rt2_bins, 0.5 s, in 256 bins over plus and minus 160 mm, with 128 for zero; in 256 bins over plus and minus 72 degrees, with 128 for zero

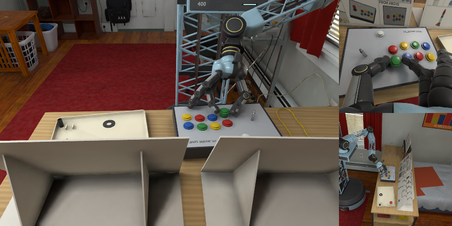R 654 4 75, 75 -12 -65, -8 -99 9, 30, tips 0 -26 176, 30 111 168, 0 26 178, -30 111 168. Camera 1319 -152 537, -81 -3 -59, -4 100 0

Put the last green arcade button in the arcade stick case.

0 128 128 128 128 128 126 194 128 124 128 128 128 128 128 133 129 128 128 128
